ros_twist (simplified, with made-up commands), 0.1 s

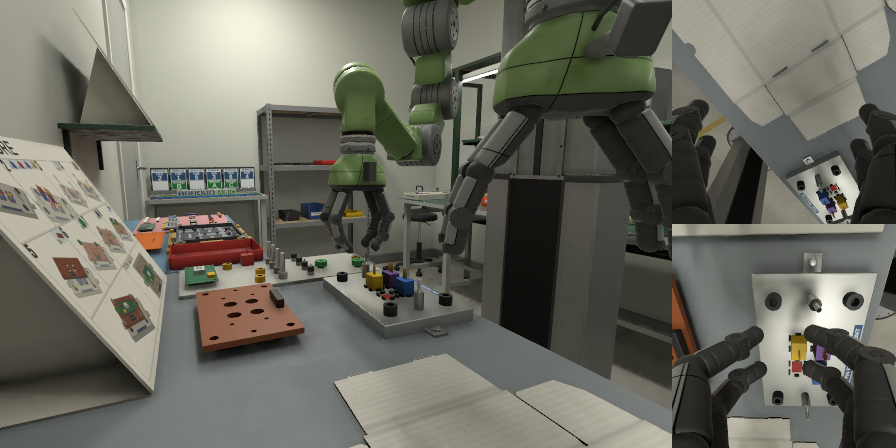R 387 26 97, 3 4 -100, -100 -1 -3, 35, tips 18 -25 146, 18 26 147, -18 25 147, -18 -25 147. L 404 398 174, 0 0 -100, 83 -56 0, 126, tips 18 74 147, 18 -74 147, -18 -74 147, -18 74 147. Base. Camera 661 585 228, -38 -91 -16, -92 39 -1

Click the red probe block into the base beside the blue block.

right_twist: {linear: {x: 0.113, y: -0.222, z: 0.007}, angular: {x: 0.08, y: -0.13, z: 0.07}}
right_gripper: {position: 0.035}
right_thumb: {thumb_x: 0.000, thumb_y: 0.000, thumb_z: 0.000}
right_index: {index_x: 0.000, index_y: 0.000, index_z: 0.000}
right_middle: {middle_x: 0.000, middle_y: 0.000, middle_z: 0.000}
right_ring: {ring_x: 0.000, ring_y: 0.000, ring_z: 0.000}
left_twist: {linear: {x: 0.000, y: 0.000, z: 0.000}, angular: {x: 0.00, y: 0.00, z: 0.00}}
left_gripper: {position: 0.126}
left_thumb: {thumb_x: 0.000, thumb_y: 0.000, thumb_z: 0.000}
left_index: {index_x: 0.000, index_y: 0.000, index_z: 0.000}
left_middle: {middle_x: 0.000, middle_y: 0.000, middle_z: 0.000}
left_ring: {ring_x: 0.000, ring_y: 0.000, ring_z: 0.000}
cmd_vel: {linear: {x: 0.000, y: 0.000}, angular: {z: 0.00}}
